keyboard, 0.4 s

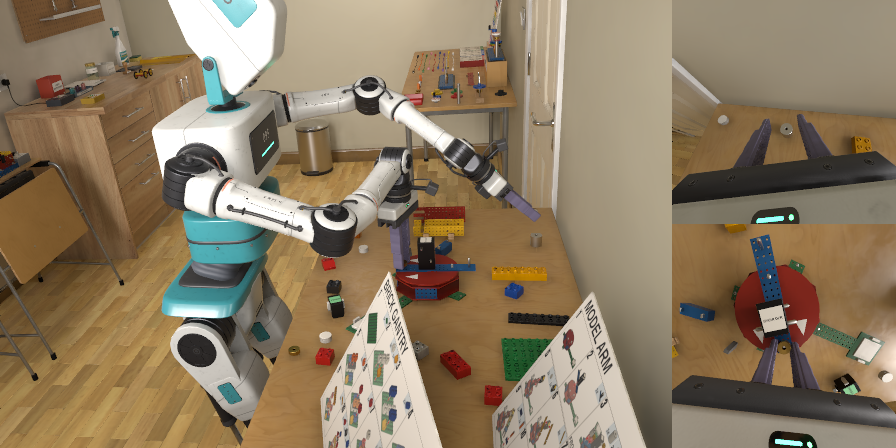R 85 737 1335, 0 100 0, -50 0 -86, 24. L 434 704 1479, 71 71 7, 9 0 -100, 49. Base. Camera 1607, -4 42 91, 99 10 0

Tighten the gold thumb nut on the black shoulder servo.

R> e48 z11
